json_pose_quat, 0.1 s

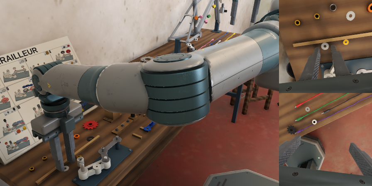R 326 -500 1009, 0 0 -100, -56 -83 0, 128. L 482 644 808, 0 0 -100, -1 -100 0, 29. Base. Camera -7 1002 1323, 49 -74 -46, -83 -55 0
{"right": {"position": [0.326, -0.500, 1.009], "rotation": [0.001, -0.955, 0.295, -0.001], "gripper": 0.128}, "left": {"position": [0.482, 0.644, 0.808], "rotation": [0.002, -1.000, 0.004, 0.001], "gripper": 0.029}, "base": [0.000, 0.000, 0.000]}

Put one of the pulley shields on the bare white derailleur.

{"left": {"position": [0.482, 0.644, 0.797]}}
